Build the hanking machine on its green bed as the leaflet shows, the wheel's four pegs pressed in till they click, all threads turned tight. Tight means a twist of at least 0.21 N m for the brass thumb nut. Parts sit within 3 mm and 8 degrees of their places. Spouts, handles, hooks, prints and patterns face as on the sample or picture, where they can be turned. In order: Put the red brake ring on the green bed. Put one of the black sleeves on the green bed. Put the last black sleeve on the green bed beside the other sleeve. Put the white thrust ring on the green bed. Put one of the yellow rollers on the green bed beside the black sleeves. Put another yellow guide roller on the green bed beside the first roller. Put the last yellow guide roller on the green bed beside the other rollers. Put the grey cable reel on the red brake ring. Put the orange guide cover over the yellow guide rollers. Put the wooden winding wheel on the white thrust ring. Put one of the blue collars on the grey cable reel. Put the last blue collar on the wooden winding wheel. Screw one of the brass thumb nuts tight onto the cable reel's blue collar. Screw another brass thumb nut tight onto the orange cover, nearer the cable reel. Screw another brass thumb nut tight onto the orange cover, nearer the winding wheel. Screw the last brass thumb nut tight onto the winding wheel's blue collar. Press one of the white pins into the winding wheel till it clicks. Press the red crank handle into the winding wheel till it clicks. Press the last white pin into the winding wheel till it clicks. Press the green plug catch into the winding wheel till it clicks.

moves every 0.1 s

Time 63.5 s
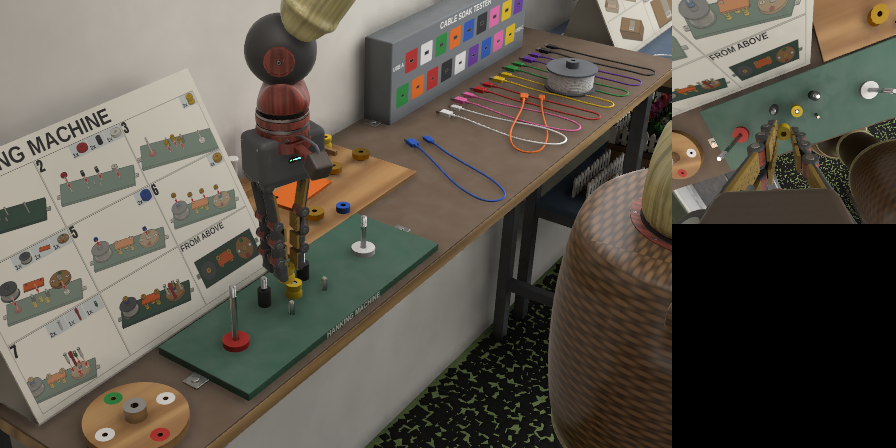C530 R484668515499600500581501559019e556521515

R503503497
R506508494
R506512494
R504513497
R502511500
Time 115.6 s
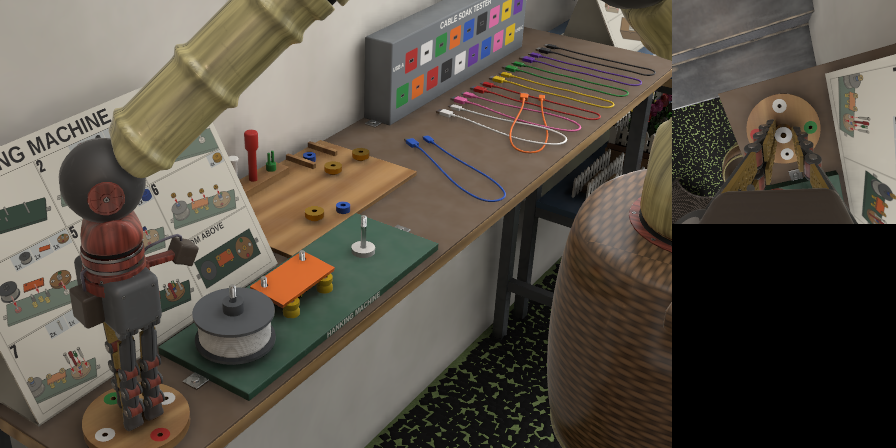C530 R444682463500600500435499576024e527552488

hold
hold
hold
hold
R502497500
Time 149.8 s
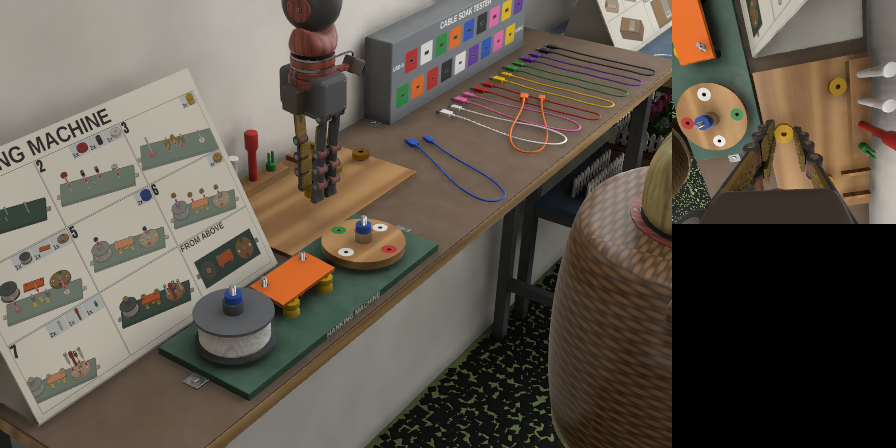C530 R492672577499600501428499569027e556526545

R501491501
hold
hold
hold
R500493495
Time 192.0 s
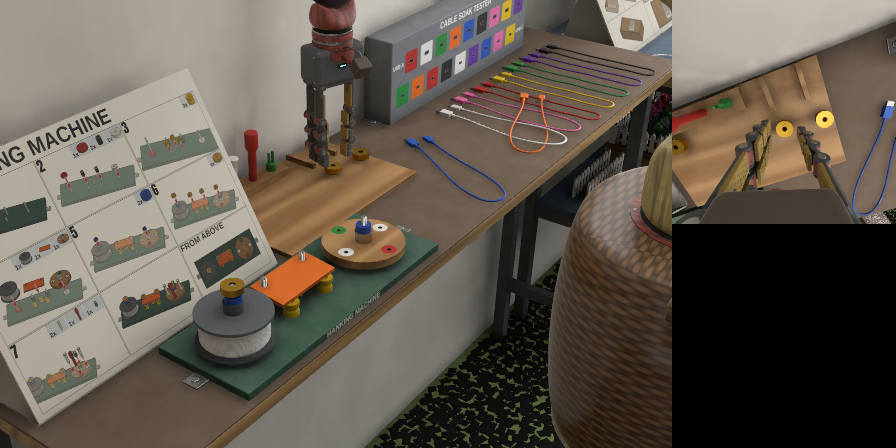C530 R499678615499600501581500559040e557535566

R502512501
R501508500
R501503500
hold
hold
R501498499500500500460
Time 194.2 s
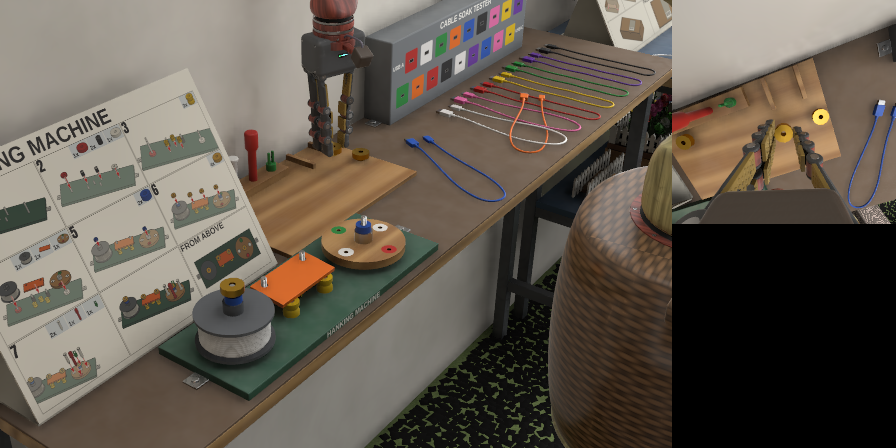C530 R499672615499600501581500559027e559532564

R501492500
hold
hold
hold
R500493494
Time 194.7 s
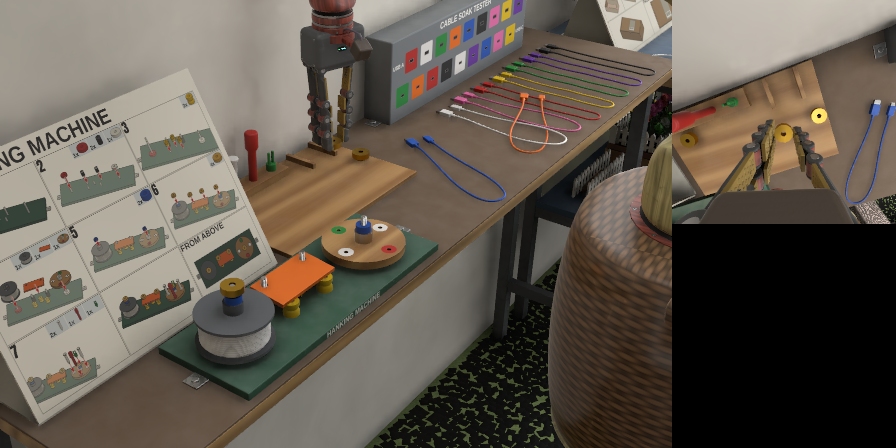C530 R499670615500600501581500559027e560532564

R498488487500498500500
R495484474500493500500
R492484462500487500500
R490486453500478500500
R488488449499469500500
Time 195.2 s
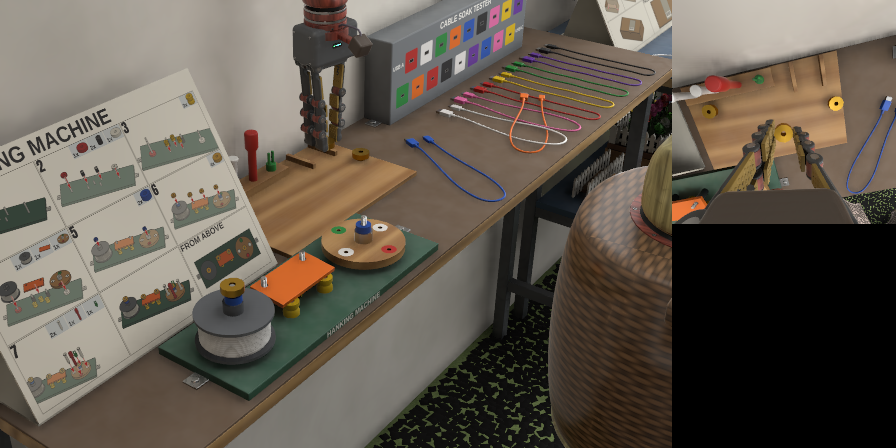C530 R496664600499600501569500572027e561526554

R488490447499464500500
R488490448499463500500
R489492448499462500500
R488492448499462500500
R489493447499462500500
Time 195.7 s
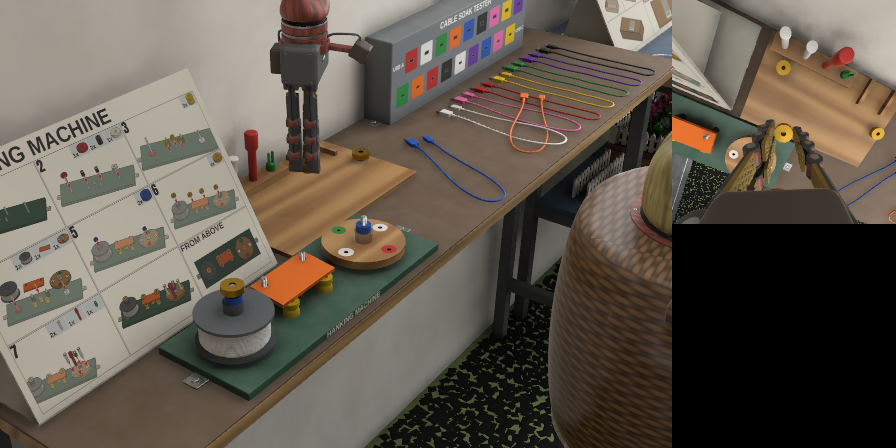C530 R489660573500600501510499599027e560521541

R488492447499463500500
R489492447499463500500
R489492448499463500500
R488493448499463500500
R488494449499463500500
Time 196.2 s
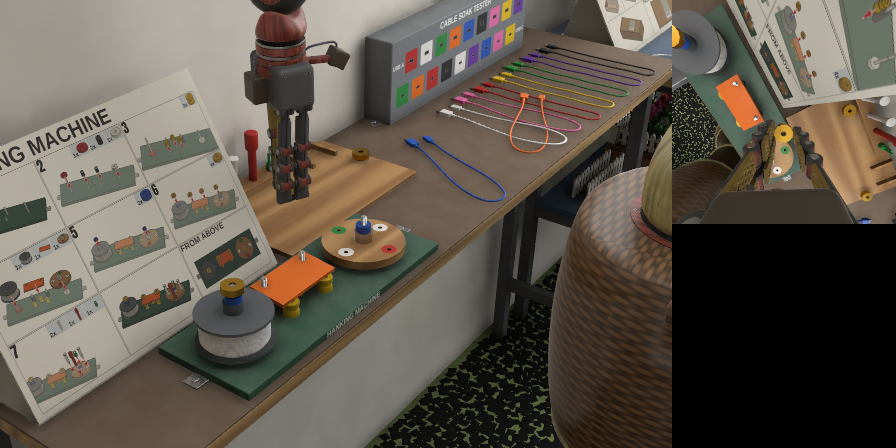C530 R483657545500600501446499584027e559519528

R489494450499465501500
R490494452499468501500
R491495455499475500500
R491498461499483500500
R493500470499491500500
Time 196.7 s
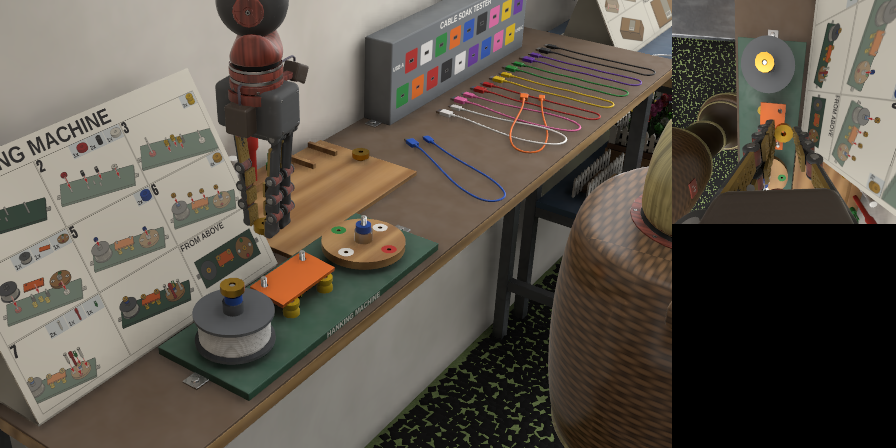C530 R477656521500600501412499548027e557520518

R496502479
R499505489
R501507497
R501504500
hold
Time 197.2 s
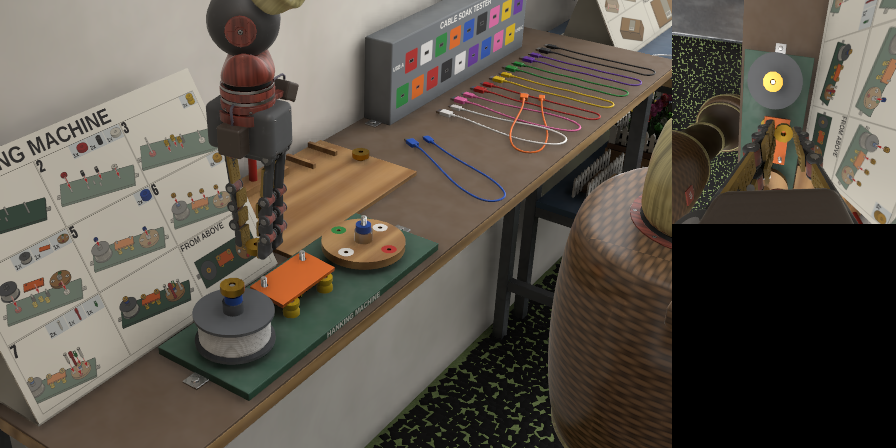C530 R475659515500600500411500545027e555521515

R502498500
hold
hold
hold
R502504503
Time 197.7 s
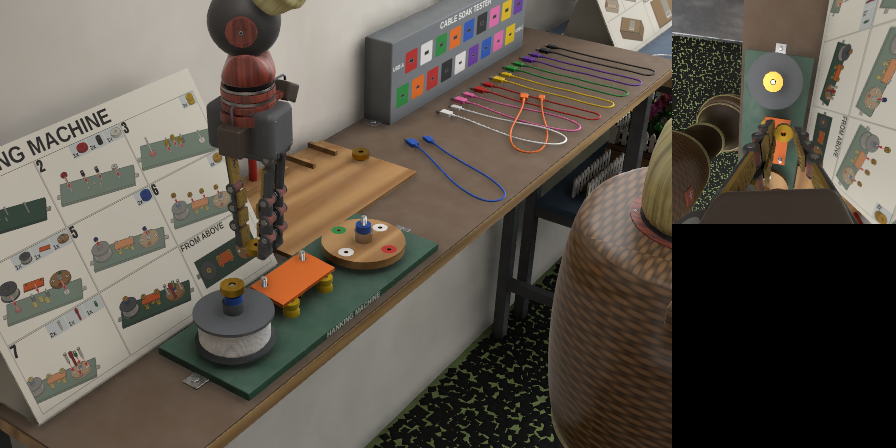C530 R475659515500600500411500545027e555521515

R503510505
R505516507
R505518507
R505517506
R502513503
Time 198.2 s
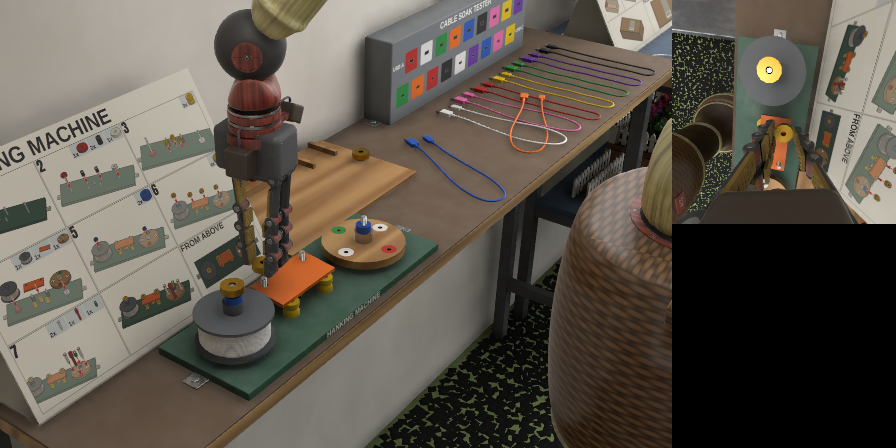C530 R477668518500600500411500545027e551525517

R501509501
R501507500
R502506500
R502505500
hold
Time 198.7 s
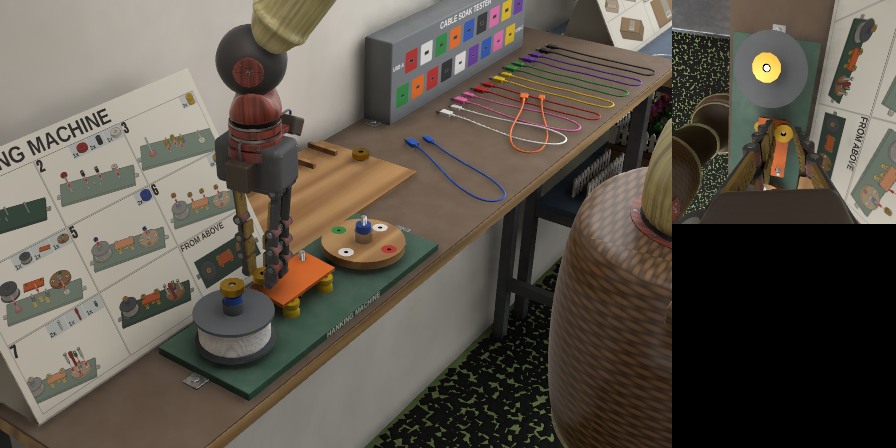C530 R476672518500600500411500545027e549527517

hold
R501500501500522500500
R501500501500545500500
R501500501500556501500
R502500501500557501500
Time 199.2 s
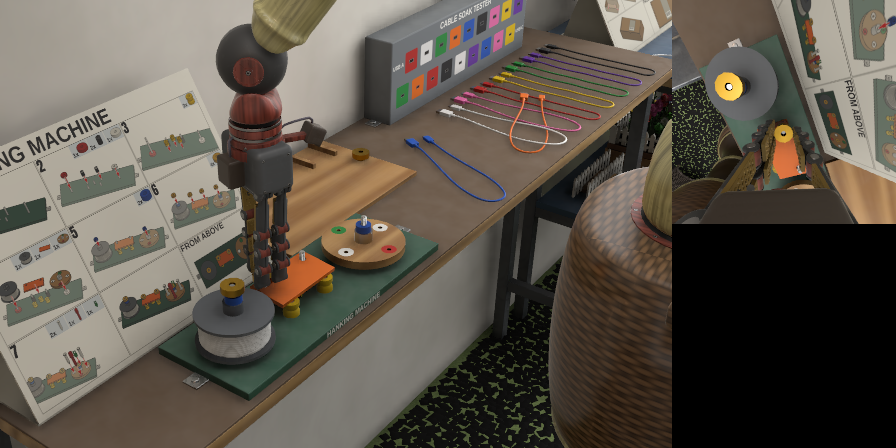C530 R476672518499600500452500588027e549527517

R502500501500558500500
R502500501500558500500
R502500501500558500500
R502500501500558500500
R502500501500558500500
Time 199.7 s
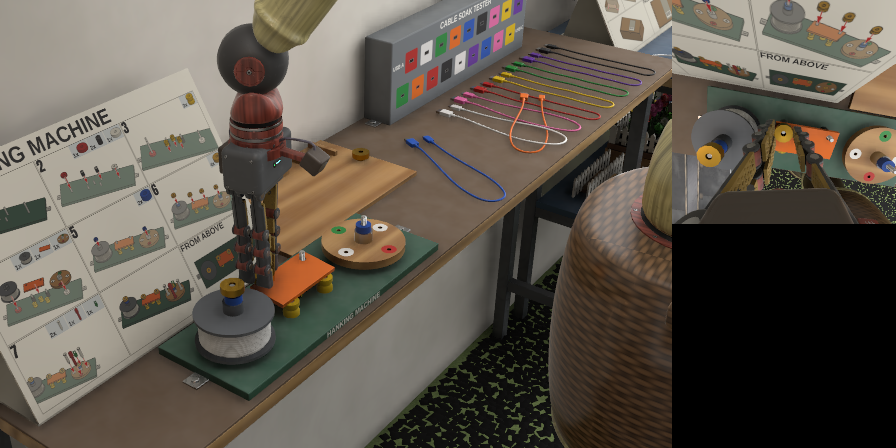C530 R477672518499600500549501587027e549527517

R502500501500558500500
R502500501500557500500
R502500501501557500500
R502500501501558500500
R502500501500558500500
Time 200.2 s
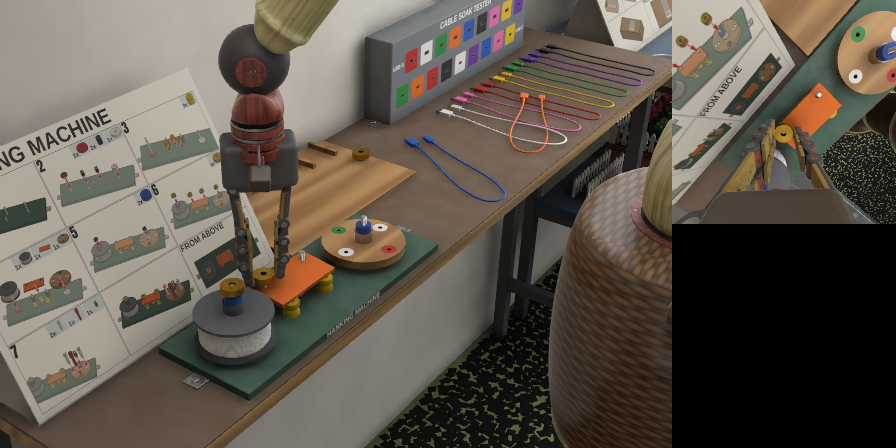C530 R477672518499600500600501504027e549527517

R502500501500558500500
R502500501500558500500
R502500500500558500500
R502500500500558499500
R501500500500557499500
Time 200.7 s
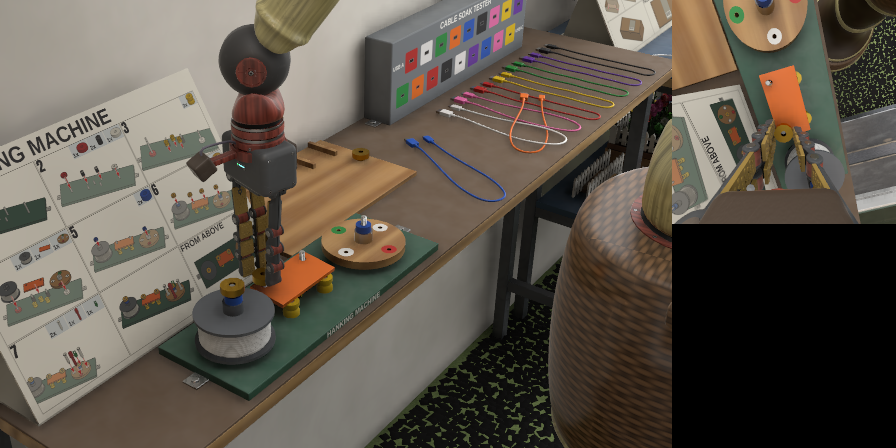C530 R477672518499600500555500417027e549527517

R501500500500554499510
R502500501500535500509
R502499501
hold
hold
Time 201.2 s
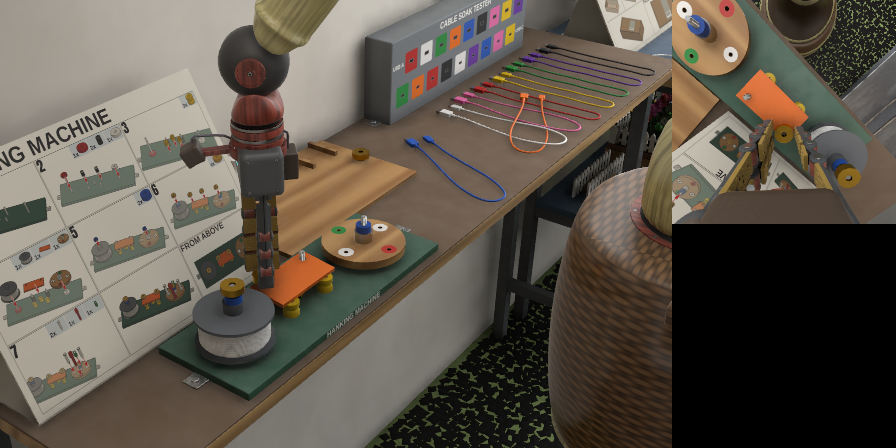C530 R477672518500600500518500402036e549527517

hold
hold
hold
hold
R501498500500478500500
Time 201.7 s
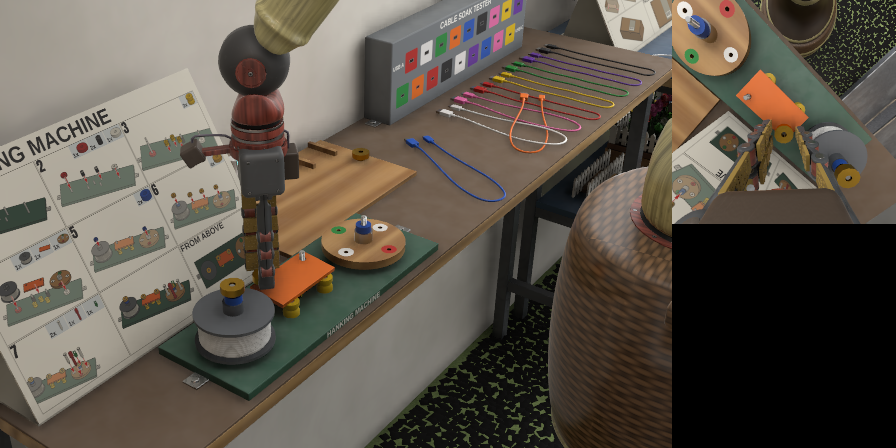C530 R477672518499600500520500402036e549527517

R501498501500455500500
R501498501500444500500
R502498501500443500500
R502498500500442500500
R501498500500442500500
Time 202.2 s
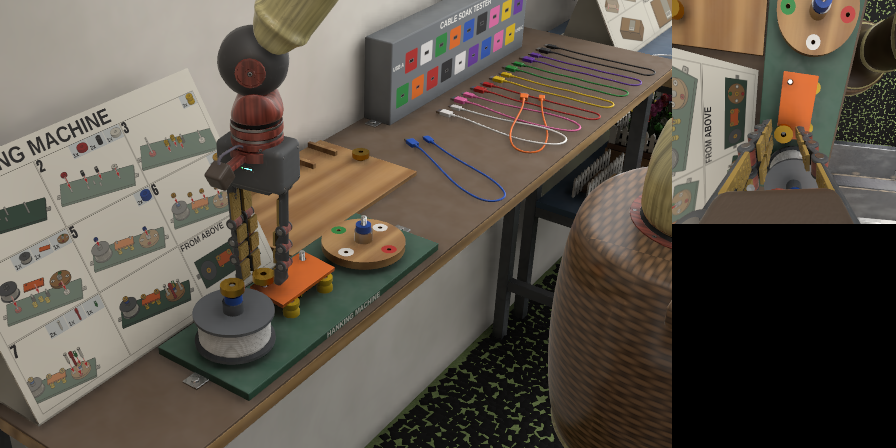C530 R477672518500600500593500464036e549527517

R501498501499443500500
R501498501499443500500
R501498501500442500500
R501498500500442501500
R501499500500442500500
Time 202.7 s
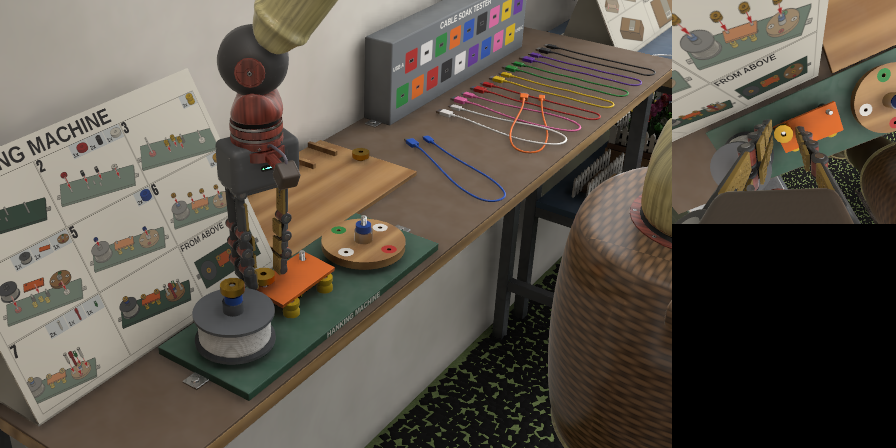C530 R477672519499600500579500561036e549527517

R501499501500443500500
R501498500500443500500
R501498500499442500500
R501498500499442500500
R501498500500443500500
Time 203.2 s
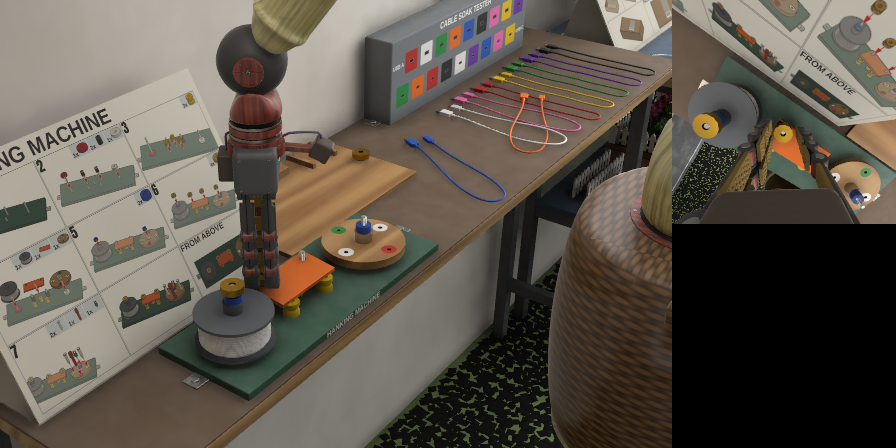C530 R476672519500600500488500599036e549527517

R501498500500443501500
R501498499500442501500
R501498500500442500500
R501498500500442500500
R502499500500443500500
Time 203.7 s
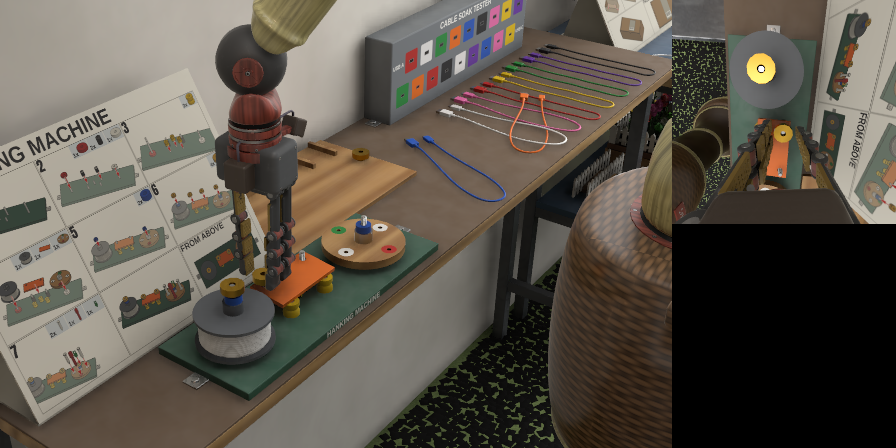C530 R476672518500600500409500541036e549527517

R502499500500443500500
R502498500500442500500
R502498500500442500500
R502498500499442500500
R502498500499443500500
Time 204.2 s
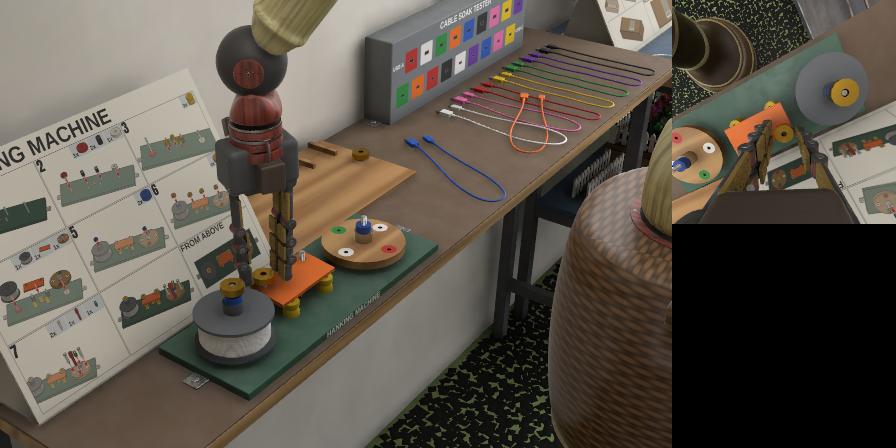C530 R477672518500600500418500443036e549527517

R502498500500443501500
R502498500500446501500
R502498500500465500500
R501498501500486500500
hold
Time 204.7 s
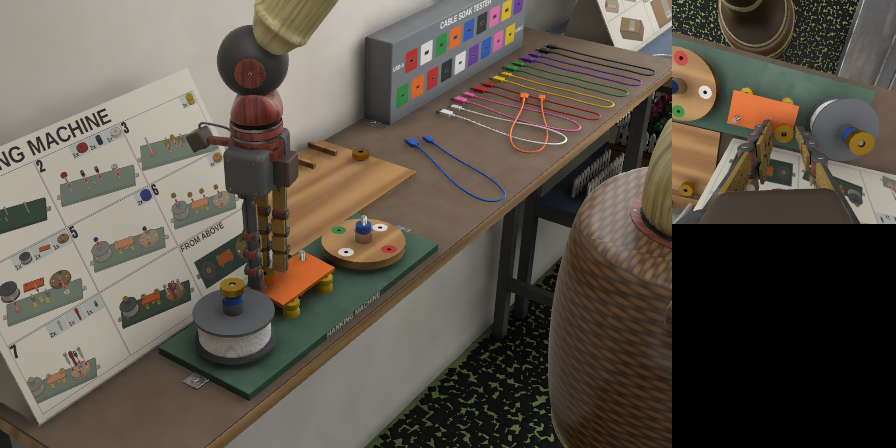C530 R477672518500600500466500406036e549527517

R501498500500500500464
hold
hold
hold
hold
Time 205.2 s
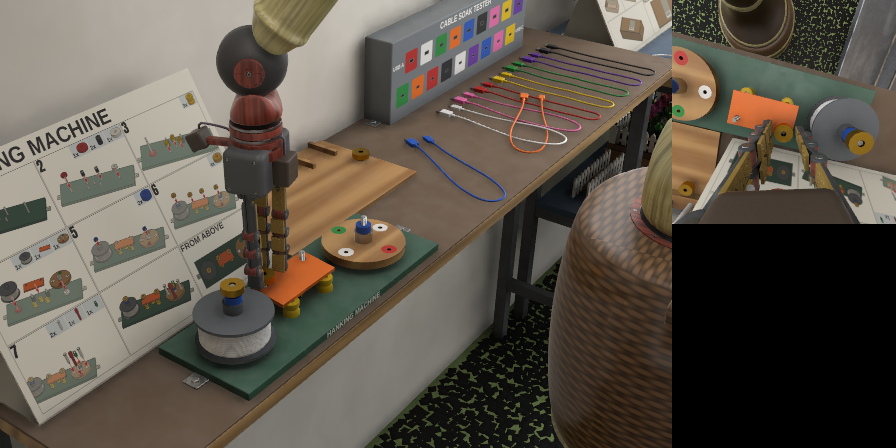C530 R477672518500600500466500406032e549527517

hold
hold
hold
hold
hold
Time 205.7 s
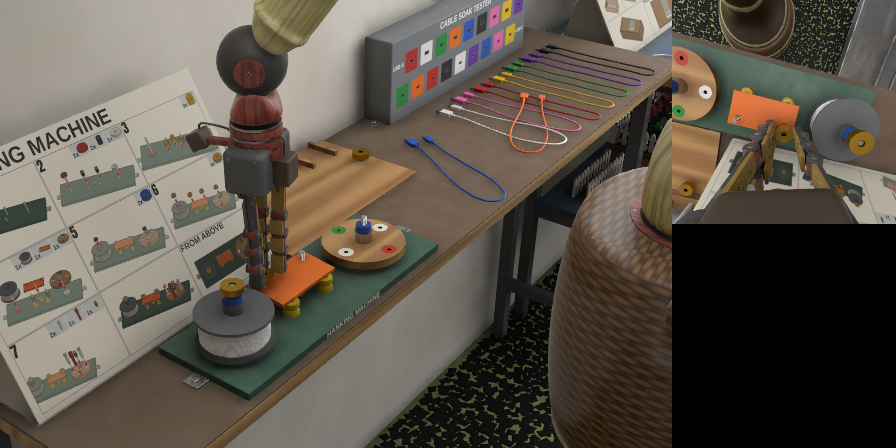C530 R477672518500600501466500406027e549527517

R502499500500504500500
R501499500500523500500
R501499500500544500500
R501499500500555501500
R501499500500557501500
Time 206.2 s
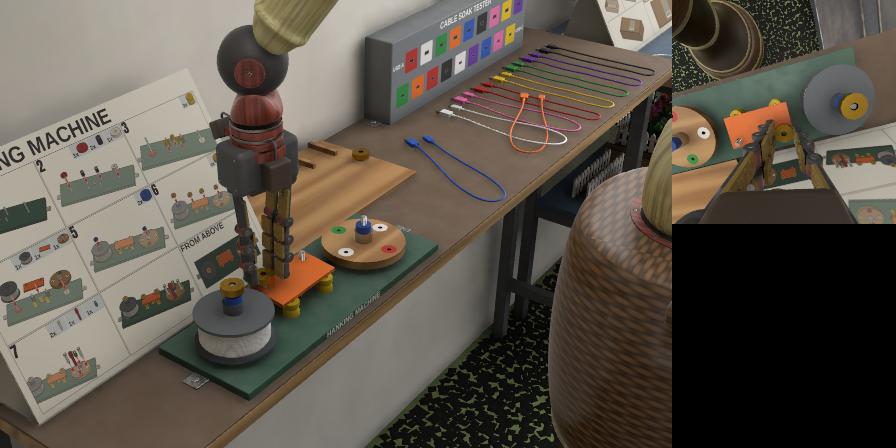C530 R477672518499600500418500443027e549527517

R501499500500558500500
R501499500500558500500
R501499501500558500500
R500499501500558500500
R501499501500558500500
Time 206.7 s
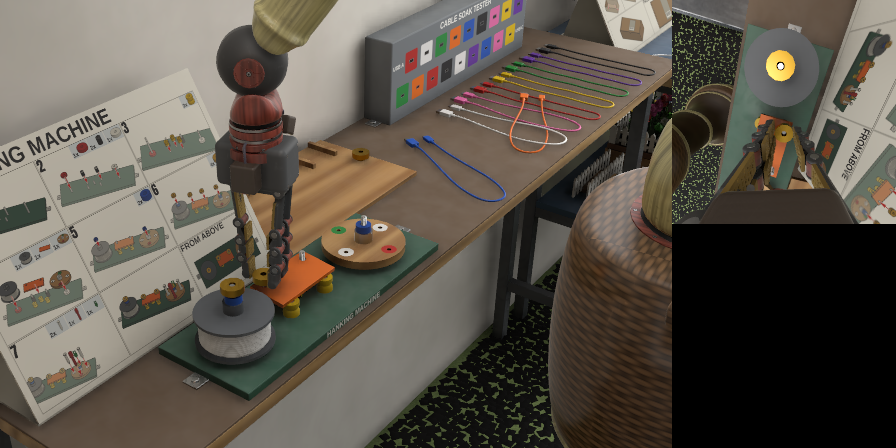C530 R477672518500600500409500541027e549527517

R501499501500557500500
R501499501500557500500
R501499501500558500500
R501499502500558500500
R501499502500558500500
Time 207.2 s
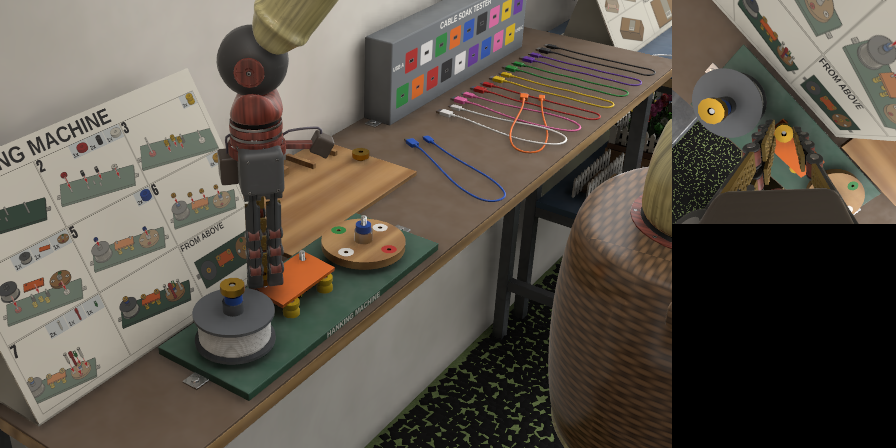C530 R477672518499600500488500599027e549527517

R501499502501558500500
R502499502501557500500
R502499502500557500500
R502499501500558500500
R502499501501558500500
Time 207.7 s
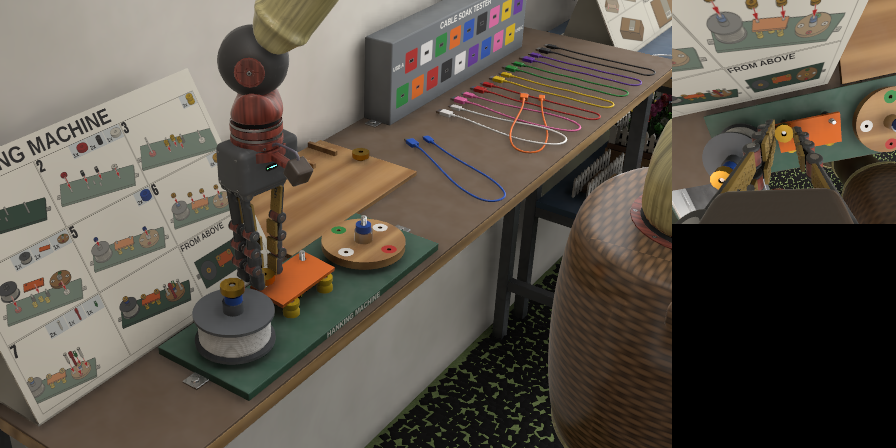C530 R477672518499600500579501561027e549527517

R502499501501557500500
R502499501500557500500
R502499501500558499500
R502499501500558499500
R503499501501558500500
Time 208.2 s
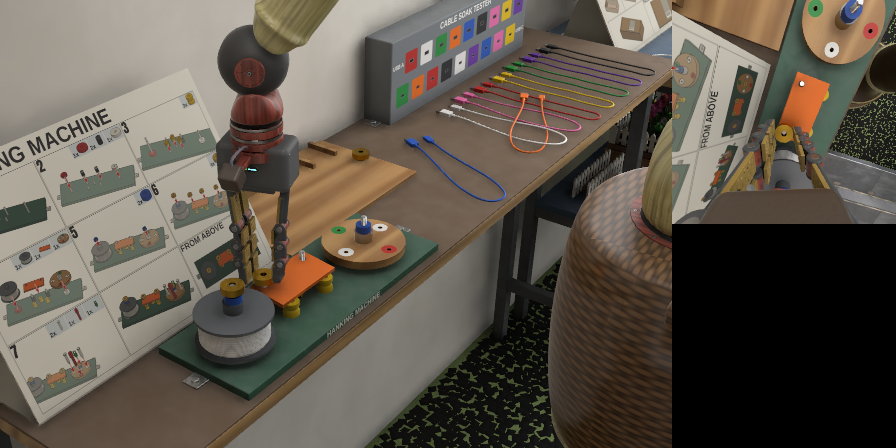C530 R477672518499600500593501464027e549527517

R502499500501558500500
R502499500500558499500
R502499500500557500500
R502499500500553500510
R502498500500535500509
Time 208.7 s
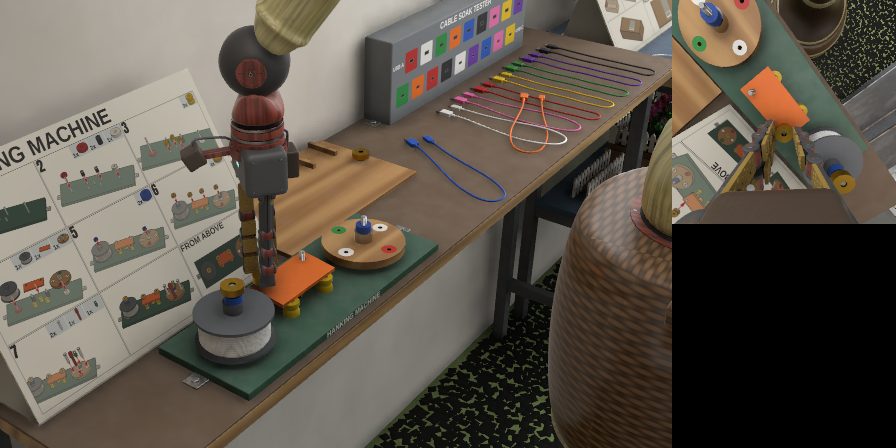C530 R477672518499600500523500403027e550527517

hold
hold
hold
hold
hold
hold
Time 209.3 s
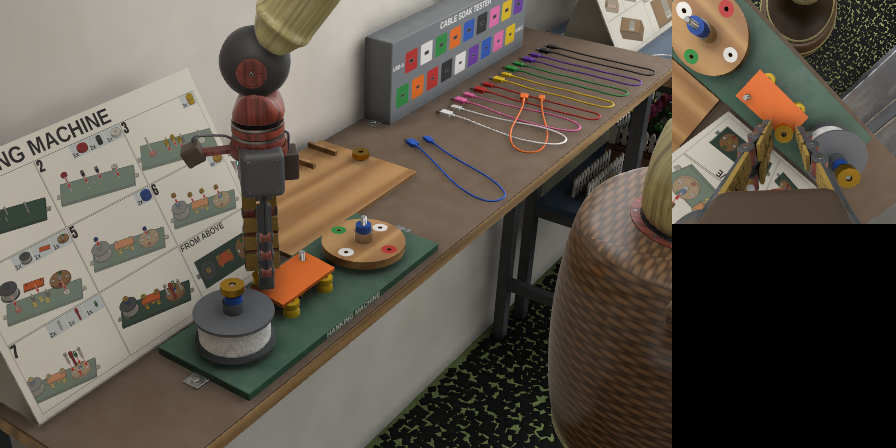C530 R477672518499600500518500402036e550527517

hold
R501498500500478500500
R501499501500455500500
R502499501500443500500
R502498501500442500500
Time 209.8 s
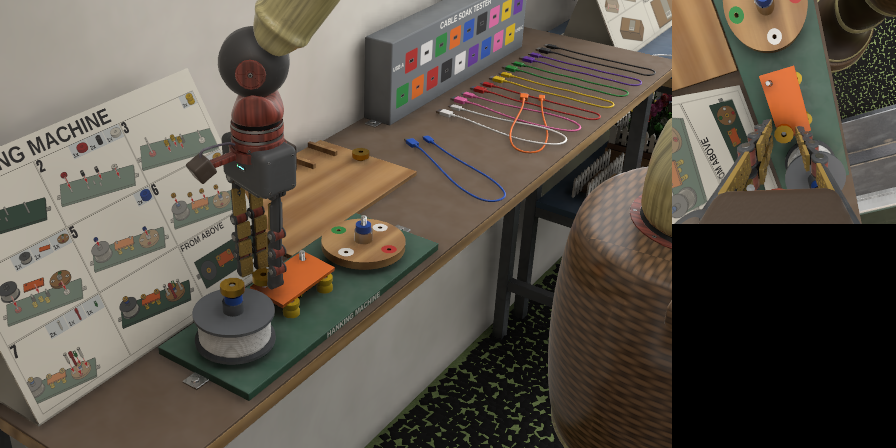C530 R477673518500600500571500430036e549528517

R501498501500442500500
R501498501500443500500
R501498501500443500500
R501498500499442500500
R501498500499442500500
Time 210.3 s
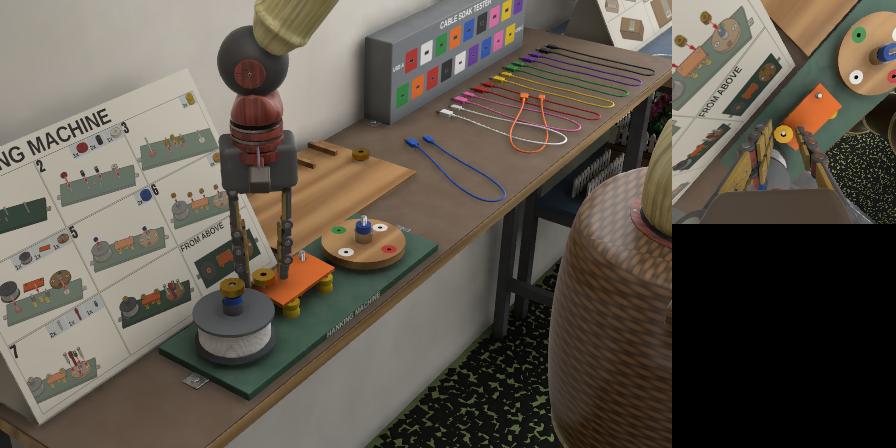C530 R477672519500600500597500525036e549528517

R501498501500443500500
R501498501500443500500
R501498500500442500500
R501498500500442500500
R501498500500442500500
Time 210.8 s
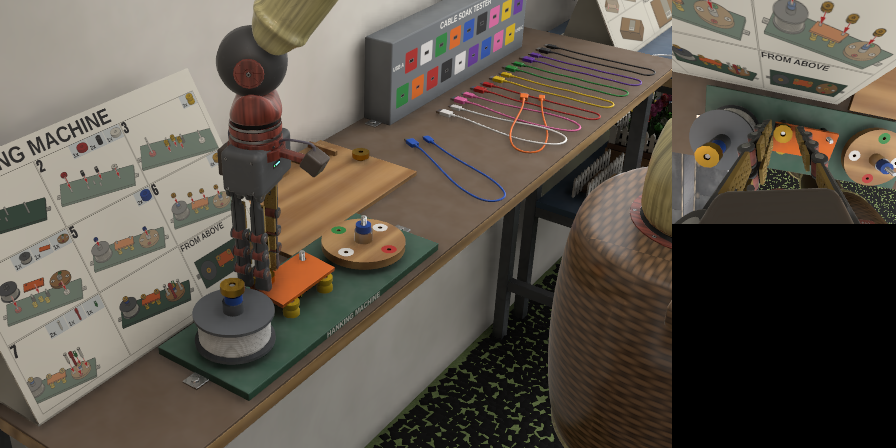C530 R477672519500600501529500596036e549528517

R501499500499443500500
R501499500499443500500
R501498500500442501500
R501498499500442501500
R502498499500442500500
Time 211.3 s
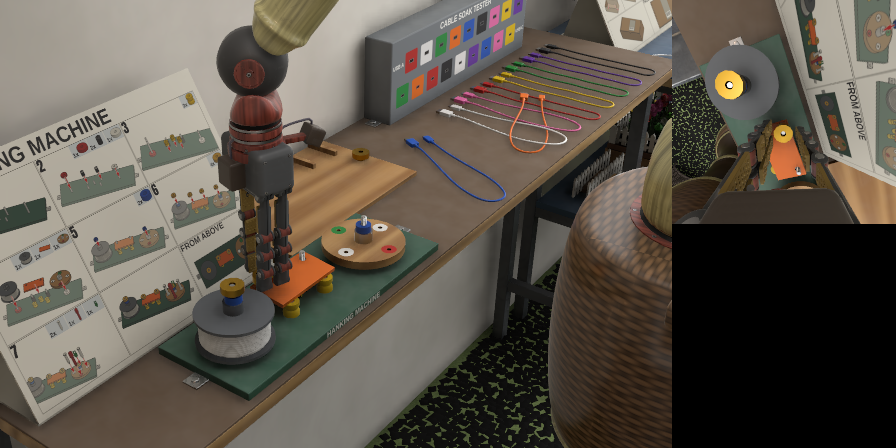C530 R476672518499600500433500574036e549528517

R502498500500443500500
R501498500500443500500
R502498500500442500500
R502498500500442500500
R502498500499443500500
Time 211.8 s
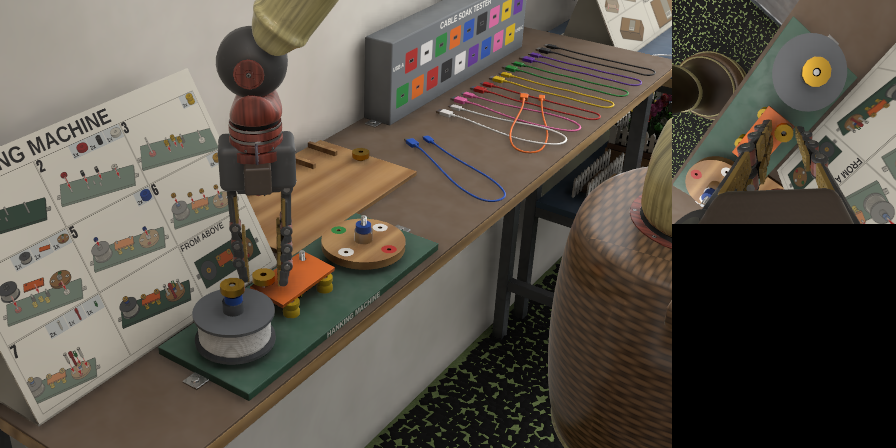C530 R477672518500600500402500481036e549528517

R502498500499443500500
R501498500500442501500
R502499500500442501500
R502498500500446500500
R502498501500465500500
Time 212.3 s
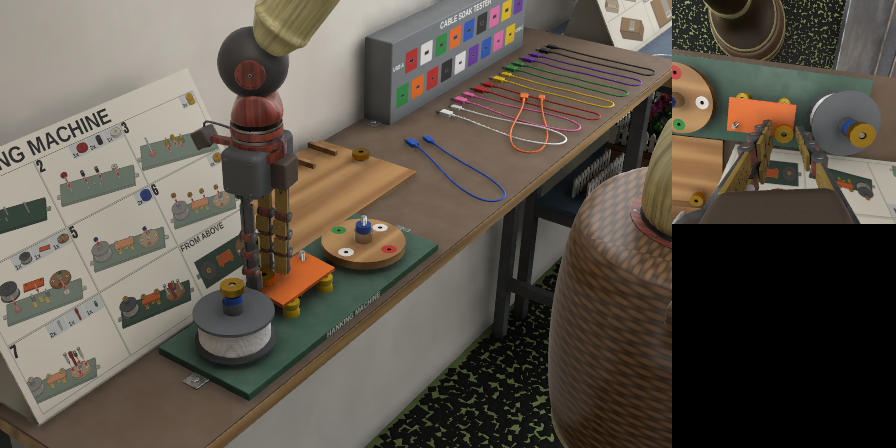C530 R477672518500600500461500408036e550528517

hold
hold
R501498500500500500464
hold
hold
hold
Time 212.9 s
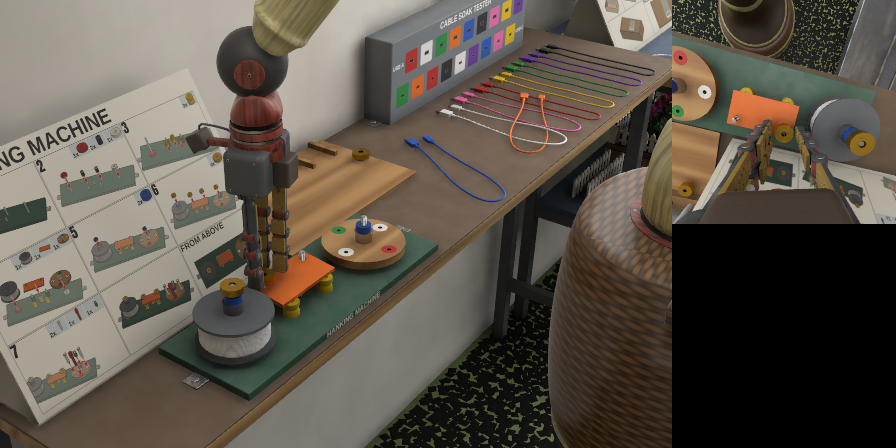C530 R477672518500600500466500406036e549528517

hold
hold
hold
hold
R502498500500504500500
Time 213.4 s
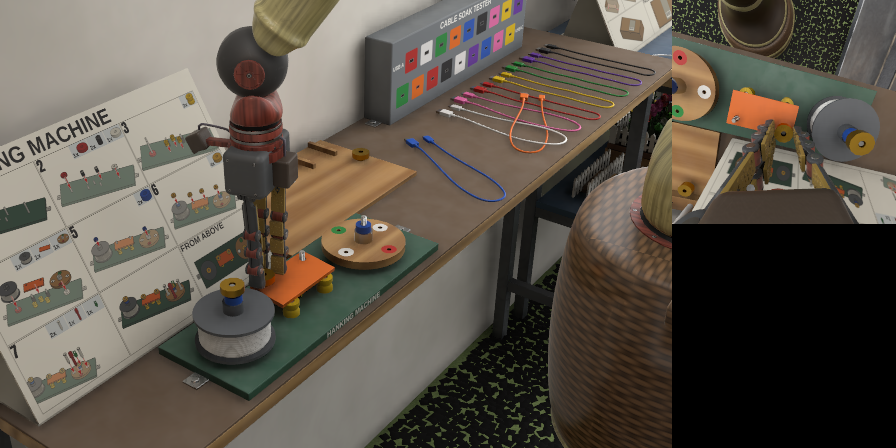C530 R477672518500600500466500406027e549528517

R502498500500523500500
R502498500500544500500
R501498500500555500500
R501498500500557500500
R501498501500558500500
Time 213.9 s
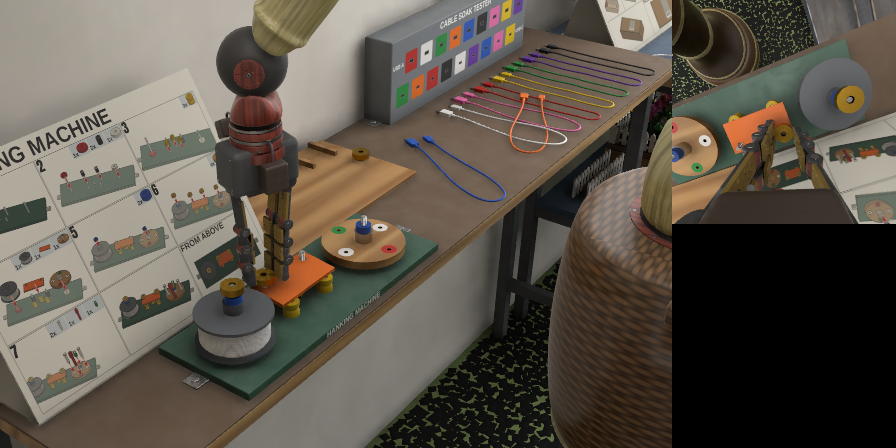C530 R477672518500600500413500451027e550528517

R501498501500558500500
R501498501500558500500
R501498501500558500500
R501498501500558500500
R501498501500557500500
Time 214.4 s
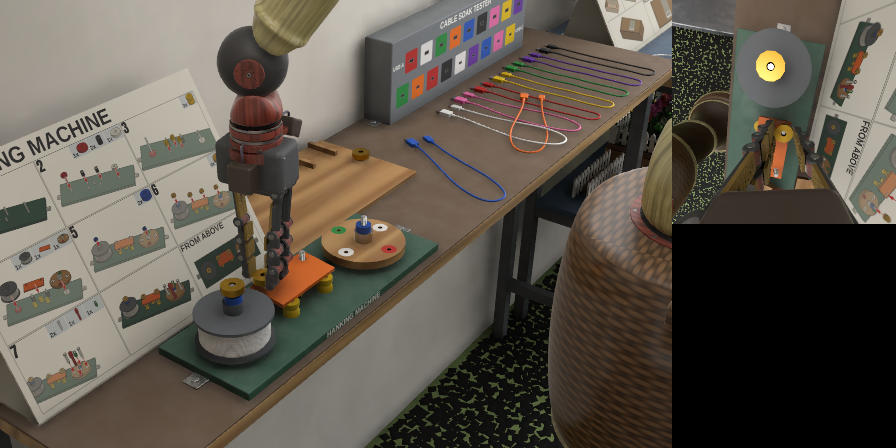C530 R477673518499600500414500550027e549528517

R501498501500557500500
R501498501500558500500
R501498501500558500500
R501498501500558500500
R501498501500558500500
